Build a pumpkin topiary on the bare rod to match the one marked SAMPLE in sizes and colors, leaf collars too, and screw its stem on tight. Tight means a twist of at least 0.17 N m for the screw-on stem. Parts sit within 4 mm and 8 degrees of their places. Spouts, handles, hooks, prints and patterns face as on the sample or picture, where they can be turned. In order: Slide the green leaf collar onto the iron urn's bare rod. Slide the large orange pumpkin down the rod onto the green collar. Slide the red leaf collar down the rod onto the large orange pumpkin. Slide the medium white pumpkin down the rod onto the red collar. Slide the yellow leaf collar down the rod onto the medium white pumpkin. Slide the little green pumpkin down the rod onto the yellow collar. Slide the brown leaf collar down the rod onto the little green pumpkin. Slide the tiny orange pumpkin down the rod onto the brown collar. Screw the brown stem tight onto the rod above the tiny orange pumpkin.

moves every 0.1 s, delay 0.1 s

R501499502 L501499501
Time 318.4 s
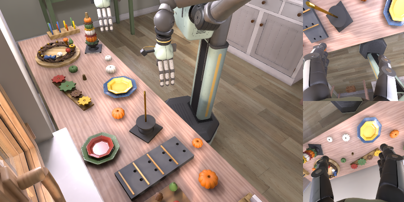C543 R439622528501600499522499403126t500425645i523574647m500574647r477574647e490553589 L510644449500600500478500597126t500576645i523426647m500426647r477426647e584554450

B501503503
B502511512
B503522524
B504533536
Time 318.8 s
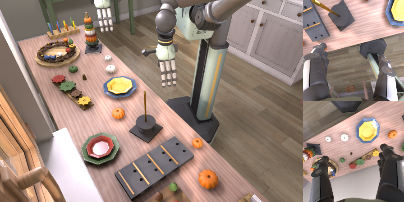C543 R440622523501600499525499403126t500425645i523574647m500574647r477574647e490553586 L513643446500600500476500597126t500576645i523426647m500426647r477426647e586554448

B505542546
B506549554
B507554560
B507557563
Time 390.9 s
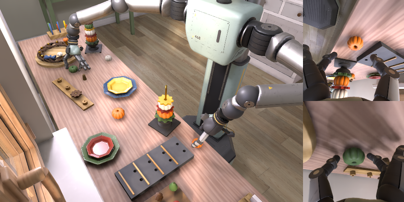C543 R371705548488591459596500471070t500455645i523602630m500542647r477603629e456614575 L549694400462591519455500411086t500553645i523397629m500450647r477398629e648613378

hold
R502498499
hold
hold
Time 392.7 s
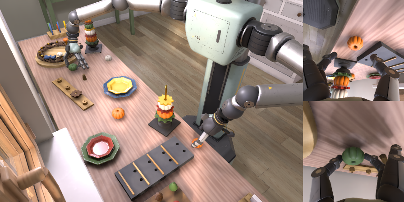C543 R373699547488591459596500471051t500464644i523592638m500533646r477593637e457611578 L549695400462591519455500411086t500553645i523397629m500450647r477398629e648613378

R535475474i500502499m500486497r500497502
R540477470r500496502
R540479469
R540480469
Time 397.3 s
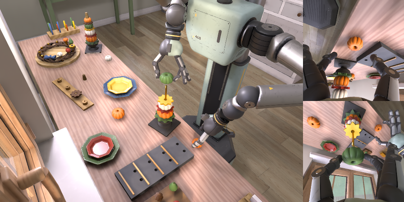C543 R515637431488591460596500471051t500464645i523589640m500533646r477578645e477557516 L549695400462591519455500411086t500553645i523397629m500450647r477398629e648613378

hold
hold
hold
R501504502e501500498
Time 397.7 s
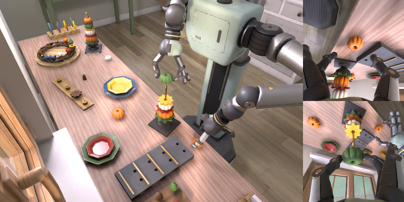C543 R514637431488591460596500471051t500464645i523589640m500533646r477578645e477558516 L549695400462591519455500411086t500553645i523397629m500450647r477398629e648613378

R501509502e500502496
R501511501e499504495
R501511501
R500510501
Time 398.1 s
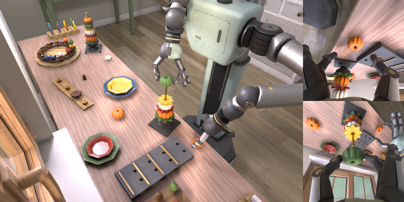C543 R515641431488591460596500471051t500464645i523589640m500533646r477578645e477558515 L549695400462591519455500411086t500553645i523397629m500450647r477398629e648612378

R500509502
R500513502
R500519502
R500527501
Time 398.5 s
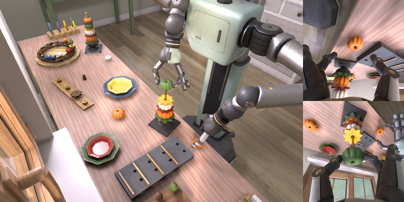C543 R515647431488591460596500470051t500464645i523589640m500533646r477578645e476561513 L549695400462591519455500411086t500553645i523397629m500450647r477398629e648613378

R500532501
R500528502
R500520502e498510492
R500513502e500505495
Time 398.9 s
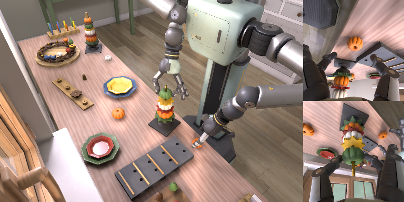C543 R515659431488591460595500470051t500464645i523589640m500533646r477578645e474567508 L549695400462591519455500411086t500553645i523397629m500450647r477398629e648613378

R501507502
hold
R500500502
hold
hold
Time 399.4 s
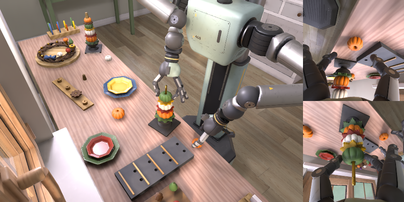C543 R515662431488591460595500470051t500464645i523589640m500533646r477578645e474569507 L549695400462591519455500411086t500553645i523397629m500450647r477398629e648613378

Rt500507499m500490498
R500498501t500502500m500496500
Rt500499500m500501500
R500498502
R500498502t500499500m500501500
R501497502t500499500
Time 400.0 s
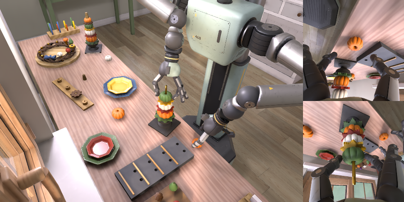C543 R515662431488591460595500470055t500463645i523589640m500535647r477578645e474568507 L549695400462591519455500411086t500553645i523397629m500450647r477398629e648613378

R502496507t500497500m500502500
R503494515t500493500i500505497m500507500r500508496
R502490525499499500500t500491500i500506496m500509500r500514492
R497488533499498500500t500493500i500511491r500514492
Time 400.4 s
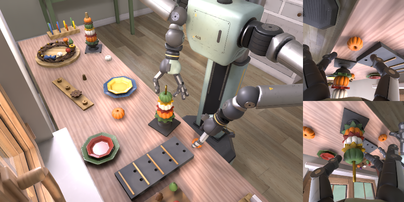C543 R516660435488591460596500470062t500459645i523590640m500539647r477582644e474567509 L549695400462591519455500411086t500553645i523397629m500450647r477398629e648613378

R480491534500495500500t500496500i500509493r500512492
R463497530501493500500i500508493r500510492
R452502524501492500500i500505496r500508493e473518558
R449505520501491500500r500507494e478521557
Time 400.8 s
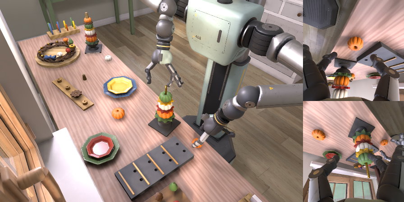C543 R505657448491591459598500478072t500454645i523600632m500544647r477596634e465569527 L549694400462591519455500411086t500553645i523397629m500450647r477398629e648613378

R449507517500491500500i500504497r500505496e483525553
R450510516500491500500i500502498
R450511516500491500500
R450512516500492500500i500502498
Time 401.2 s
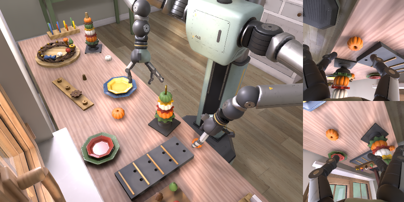C543 R483661455497591458600499492072t500454645i523601631m500544647r477602629e457579550 L549695400462591519455500411086t500553645i523397629m500450647r477398629e648612378

R450514516501492501500
R451515515501491501500e499515524
R451516515500491500500e500514520
R451516515500491500500e500511514
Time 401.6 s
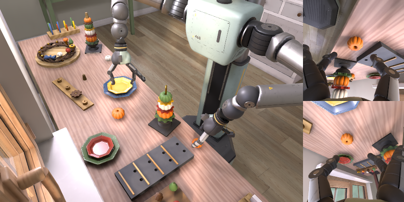C543 R460668462502591458600499505072t500454645i523601631m500544647r477602629e456588564 L549695400462591519455500411086t500553645i523397629m500450647r477398629e648613378

R451516515500491500500
R451516515500491500500
R452517515500492500500
R452517515500492501500
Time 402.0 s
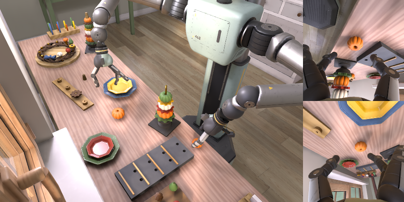C543 R439675468509591459598499518072t500454645i523601631m500544647r477602629e456593569 L549694400462591519455500411086t500553645i523397629m500450647r477398629e648613378

R451516515500491501500
R451516515500491500500e495502478
R451516514500492500500
R451516513500492501500
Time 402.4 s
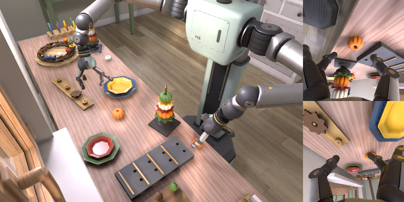C543 R417683475514591460595499531072t500454645i523601631m500544647r477602629e454595563 L549694400462591519455500411086t500553645i523397629m500450647r477398629e648612378

R455515513500493501500e495514462
R460513512500494500500e496519457
R469510510500495500500e497519459
R478506506499496501500
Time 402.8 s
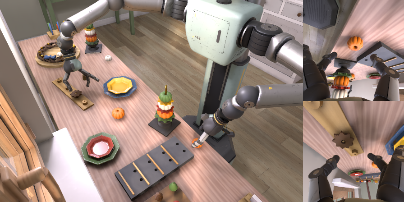C543 R399690481519591462591499541072t500454645i523601631m500544647r477602629e452600547 L549695400462591519455500411086t500553645i523397629m500450647r477398629e648613378

R486504505
R493502503500499501500
R497500502
hold
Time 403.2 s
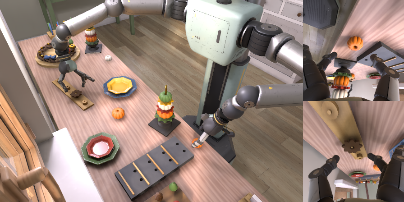C543 R393692482519590462589500545072t500454645i523601631m500544647r477602629e452605538 L549694400462591519455500411086t500553645i523397629m500450647r477398629e649613378

hold
hold
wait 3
R503499500
hold
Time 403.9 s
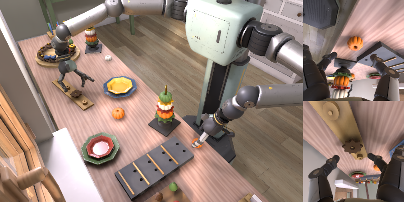C543 R393692482519591462590500544072t500454645i523601631m500544647r477602629e452605537 L549695400462591519455500411086t500553645i523397629m500450647r477398629e649613378

hold
hold
R501506500
R501513500
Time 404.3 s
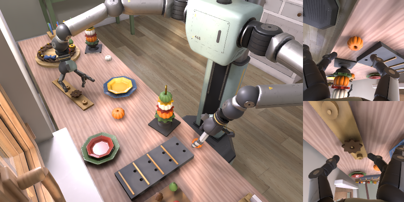C543 R393692482519591462590500544072t500454645i523601631m500544647r477602629e452604538 L549695400462591519455500411086t500553645i523397629m500450647r477398629e649613378

R501517499
R501517499
R502513500
R501507500
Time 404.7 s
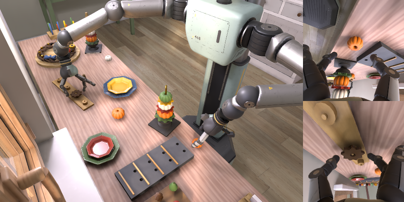C543 R393699482519591462590500544072t500454645i523601631m500544647r477602629e452609536 L549695400462591519455500411086t500553645i523397629m500450647r477398629e649613378

hold
hold
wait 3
Rt500503500i500502498m500497500
Rt500507500m500493500
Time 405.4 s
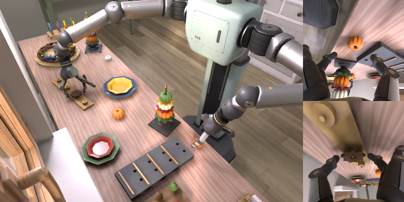C543 R393701481519591462590500544072t500454645i523601631m500544647r477602629e452610535 L549695400462591519455500411086t500553645i523397629m500450647r477398629e649613378

Rt500510500m500490500
Rt500512500i500502498m500488500
Rt500511500m500490500
Rt500503499i500501499m500495499r500499501
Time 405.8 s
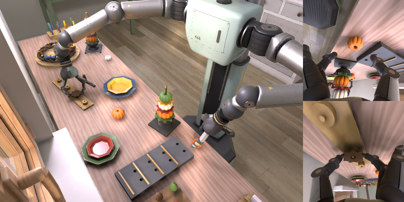C543 R393701481519591462590500544053t500463645i523600631m500534647r477602629e452610535 L549695400462591519455500411086t500553645i523397629m500450647r477398629e649613378

Rt500505499i500499501m500490498r500495504
Rt500508498i500496504m500486496r500494505
R502496501i500493505m500487497r500494505
R502490501t500510498i500493505m500486497r500494505
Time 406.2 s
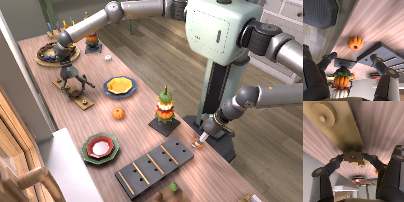C543 R393700481519591462590500544050t500464645i523597634m500532646r477598633e452610535 L549695400462591519455500411086t500553645i523397629m500450647r477398629e649613378

R505480499i500493505m500487498r500494505
R511472497i500493504r500493505
R521468493500499500500i500493504r500493504
R533469489i500494504m500486497r500496503
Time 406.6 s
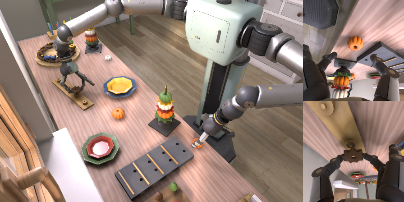C543 R396692480519591462590500544050t500465645i523588640m500532646r477591639e452605539 L549695400462591519455500411086t500553645i523397629m500450647r477398629e649613378

R542471486500499500500i500493504r500495503
R544472485500498500500r500495503
R544472484i500498501r500498501
R543473484501498500500i500499500r500498501
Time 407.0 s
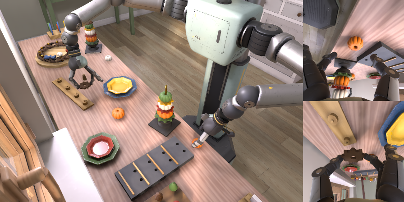C543 R413679473519591462589500546050t500465645i523581644m500532646r477585642e453597552 L549694400462591519455500411086t500553645i523397629m500450647r477398629e649613378

R544473483
R543473483i500498501r500498501
R543473485500498499500i500497501r500498501
R543472485
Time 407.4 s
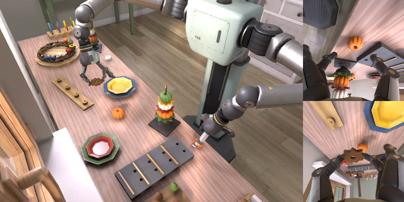C543 R432668466520591463588500547050t500465645i523580644m500532646r477584643e454592558 L549695400462591519455500411086t500553645i523397629m500450647r477398629e648613378

R543473484499498500500e503487498
R543473484
R543473484500499500500r500498501
R542473484
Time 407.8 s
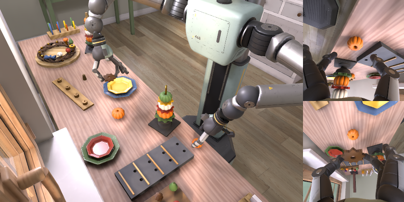C543 R450656458520591463587500549050t500465645i523578645m500532646r477583643e455587558 L549695400462591519455500411086t500553645i523397629m500450647r477398629e648613378

R543474483500498499500
R544476483
R545479484500499500500
R546481483500499500500e505485480
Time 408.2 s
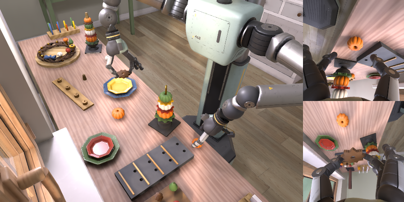C543 R469645450522591464586500551050t500465645i523578645m500532646r477581644e456582553 L549695400462591519455500411086t500553645i523397629m500450647r477398629e648613378

R547485482500498500500
R548488482
R548492482499499500500
R548496482499498500500
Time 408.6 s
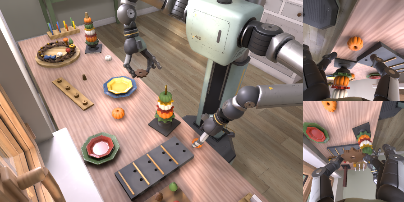C543 R490639442522591465585500552050t500465645i523578645m500532646r477581644e459576543 L549695400462591519455500411086t500553645i523397629m500450647r477398629e648613378

R545500483
R541502485e508495471
R532503488e507496477
R524503492499499499500e506498482
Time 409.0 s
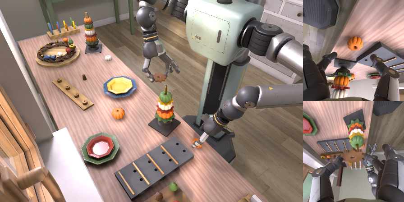C543 R508640434522591465584500554050t500465645i523578645m500532646r477581644e462574530 L549695400462591519455500411086t500553645i523397629m500450647r477398629e648613378

R516502496e503500489
R509501498500499500500e502501491
R504500500e501501495
hold
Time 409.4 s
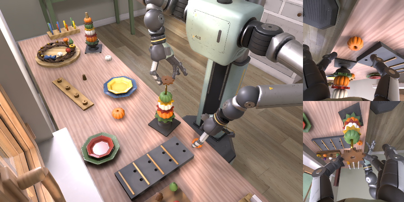C543 R514641432523591465584500555050t500465645i523578645m500532646r477581644e463573524 L549695400462591519455500411086t500553645i523397629m500450647r477398629e648613378

hold
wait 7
R499499502
hold
hold
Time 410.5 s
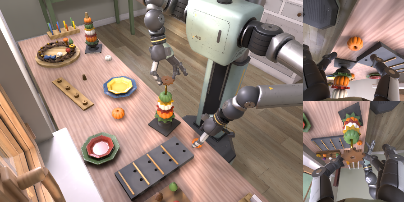C543 R514641432523591465584500555050t500465645i523578645m500532646r477581644e464573524 L549695400462591519455500411086t500553645i523397629m500450647r477398629e648613378

R500500502
hold
L500500501t500498500m500501500
R500504500 L501503500t500495500m500505500
R500509499 L503508498t500491500m500508500
R500511499 L503513498t500489500m500511500
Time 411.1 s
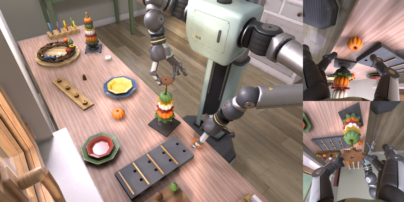C543 R514642432523591465584500555050t500465645i523578645m500532646r477581644e463573524 L549695400462591519455500411083t500552645i523397629m500451647r477398629e648613378

R499510500 L502517499t500491500m500505500
R500508501 L501515500t500493500m500505500
R500508501 L501511501t500503500i500501501m500504500r500501501
R500513502 L501507501t500505500i500499500m500501500r500499500
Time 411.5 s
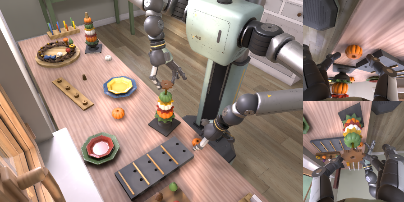C543 R514646431523591465584500555050t500465645i523578645m500532646r477581644e463576523 L550702399462591519455500411065t500542645i523397629m500459647r477398629e648615378

R500519502 L500504501t500502500m500501500
R500519502 L500501501t500496500
R500517502 Lt500496500
R500512502 L500499502t500496500
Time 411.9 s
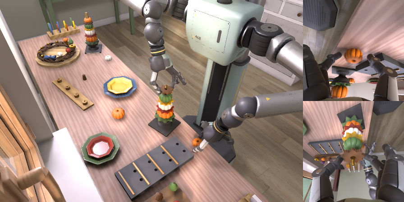C543 R514653431523591465584500555050t500465645i523578645m500532646r477581644e461580521 L550704399462591519455500411065t500544646i523397629m500462647r477397629e648616378

R500506502 Lt500498499i500500499m500505499r500501501
R500502502 Lt500495499i500502502m500510499r500504504
Lt500500499i500499499m500500499r500501500
Lt500499500i500496497m500496500
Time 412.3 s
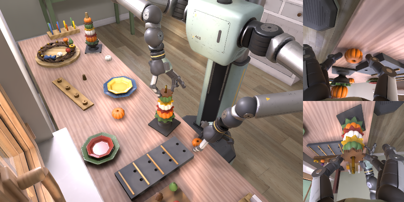C543 R514657431523591465584500555050t500465645i523578645m500532646r477581644e461582521 L550704399462591519455500411057t500540645i523400631m500465646r477398629e648616378

Lt500501500i500497497r500498498
Rt500507499m500490498 Lt500498500m500502500
Rt500502500m500496500 Lt500495500m500508500
R500498502t500499500m500501500 Lt500491500m500511500
